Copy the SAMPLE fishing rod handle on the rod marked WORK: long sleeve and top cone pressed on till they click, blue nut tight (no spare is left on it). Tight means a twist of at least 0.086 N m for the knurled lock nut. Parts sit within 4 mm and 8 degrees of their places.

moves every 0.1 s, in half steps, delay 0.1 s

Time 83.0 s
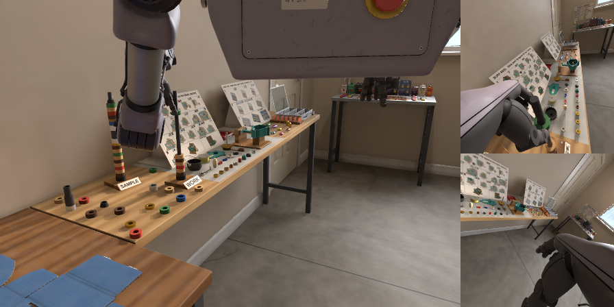C518 R602535481500600500502500600096t515488623i526605624m505606625r484606622l460602603e648431416 L453552521537593502516495401015t515476624i522436626m505456569r489459561l473462555e450542422

L500604500m500500497r500499497
L500598500t502489498i499511497m500500497r500499497l500499498
L500584500t502491498i499508497
L500562500t502494499i499506498m500499498
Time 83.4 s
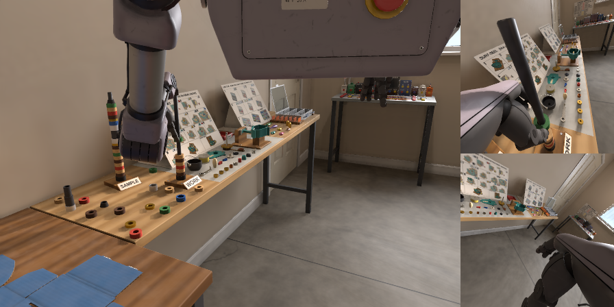C518 R602535481500600500502500600096t515488623i526605624m505606625r484606622l460602603e648431416 L453574521537593502516495401015t514476624i522436626m505456565r488458557l472460553e453545417

L500540500t502495499i500505499m500499500r500500501l500501500
L500518500t502496499i500504499m500500502r500501502l500501502
Lt501497499i500503499m500501504r500501503
Lm500501504r500501504l500501503
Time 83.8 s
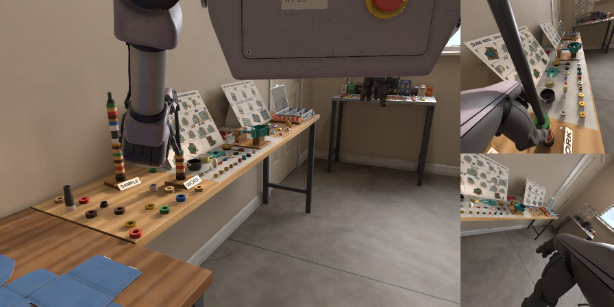C518 R602535481500600500502500600096t515488623i526605624m505606625r484606622l460602603e648431416 L453581521537593502516496401016t515476624i522435626m505456565r488458558l472461553e453546416

Lt501495499i500504499m500500504
L500500500m500500501
L498500501t500498500i500502500m500500499r500500499l500500499
L496500499t500501500i500499500m500500498r500500498l500499498
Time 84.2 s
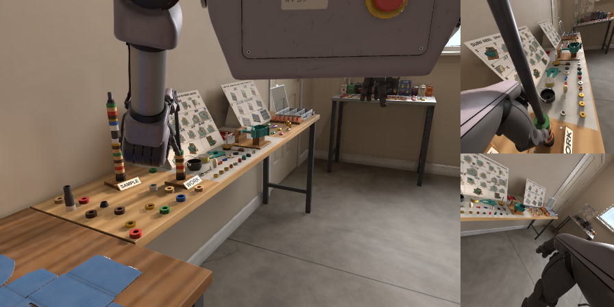C518 R602535481500600500502500600096t515488623i526605624m505606625r484606622l460602603e648431416 L453582521537593502516496401016t515477624i522435626m505456568r488459561l473462555e453546416

L489502497500498500500
L477506492500494500500t500501500i500499500
L464510477500486500500t500501500i500499500
L459514458500480500500t500504500i500495500m500500501r500500501l500501502
